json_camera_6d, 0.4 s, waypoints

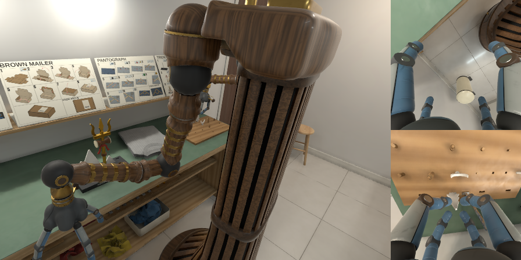R 28 -153 1849, -26 88 39, -97 -22 -14, 35, tips 0 -27 179, 27 0 179, 0 28 179, -28 0 179. L -429 380 769, -10 89 44, 56 -32 77, 195, tips 0 110 179, 110 0 179, 0 -110 179, -110 0 179. Base. Camera 791, 10 -89 -45
{"right": {"position": [0.028, -0.153, 1.849], "rotation": [0.037, 0.414, -0.910, -0.965, -0.221, -0.140], "gripper": 0.035, "thumb": [0.000, -0.027, 0.179], "index": [0.027, 0.000, 0.179], "middle": [0.000, 0.028, 0.179], "ring": [-0.028, 0.000, 0.179]}, "left": {"position": [-0.429, 0.380, 0.769], "rotation": [-0.824, -0.322, 0.467, 0.559, -0.319, 0.766], "gripper": 0.195, "thumb": [0.000, 0.110, 0.179], "index": [0.110, 0.000, 0.179], "middle": [0.000, -0.110, 0.179], "ring": [-0.110, 0.000, 0.179]}, "base": [0.000, 0.000, 0.000]}

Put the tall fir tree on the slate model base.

{"right": {"position": [0.024, -0.121, 1.865], "rotation": [0.036, 0.421, -0.906, -0.967, -0.214, -0.138], "gripper": 0.021, "thumb": [0.000, -0.022, 0.177], "index": [0.020, 0.000, 0.176], "middle": [0.000, 0.022, 0.176], "ring": [-0.020, 0.000, 0.176]}, "left": {"position": [-0.429, 0.380, 0.769], "rotation": [-0.824, -0.322, 0.467, 0.559, -0.319, 0.765], "gripper": 0.195, "thumb": [0.000, 0.110, 0.179], "index": [0.110, 0.000, 0.179], "middle": [0.000, -0.110, 0.179], "ring": [-0.110, 0.000, 0.179]}, "base": [0.000, 0.000, 0.000]}
